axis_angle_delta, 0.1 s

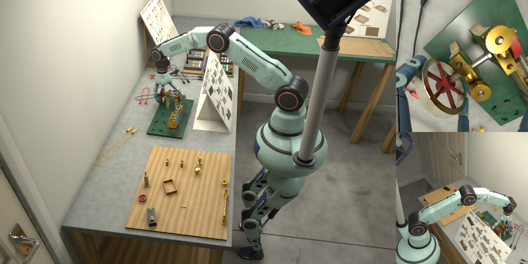R 589 -230 935, -4 0 -100, -32 95 1, 134, tips 0 -68 148, 98 56 127, -37 25 148. Base. Camera 266 1120 1853, 8 -76 -65, -99 -12 3

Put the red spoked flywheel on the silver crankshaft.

position: -0.2 0.0 0.0; rotation: 0.02 -1.00 0.00 3.2; gripper: 11.9; thumb: 0.0 2.2 0.1; index: 0.0 0.0 0.0; middle: 1.4 -2.3 -0.6
base: 0.0 0.0 0.0
